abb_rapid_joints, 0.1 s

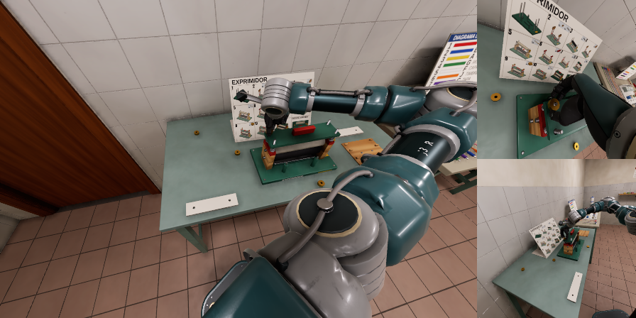R joints 59 102 -63 127 56 -85 95, 371 -467 193, -1 1 -100, 43 -90 -1, 26, tips 10 25 124, 25 66 125, 6 66 125, -10 43 56, -22 42 51. Torso joints 694. Base. Head -43 52. Camera 108 -57 609, 45 -42 -79, -68 -73 0
MoveAbsJ [58.6,101.9,-63.4,127.4,55.5,-85.3,95.4], vmax, fine, tool0;
g_MoveTo 26.2;
Set_thumb [10.5,25.0,124.4];
Set_index [24.6,65.8,125.2];
Set_middle [6.1,66.5,125.3];
Set_ring [-10.4,43.2,55.8];
Set_little [-22.3,42.0,50.9];
Set_torso [694.2];
Set_base [0.0,0.0,0.0];
Set_head [-43.0,51.5];

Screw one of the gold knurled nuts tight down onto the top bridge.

MoveAbsJ [57.7,111.5,-66.9,127.2,60.0,-59.0,67.7], vmax, fine, tool0;
g_MoveTo 33.5;
Set_thumb [14.6,21.8,124.4];
Set_index [24.3,69.9,125.2];
Set_middle [6.3,70.7,125.3];
Set_ring [-10.4,41.1,60.9];
Set_little [-21.3,39.5,56.0];
Set_base [-0.2,0.1,0.0];
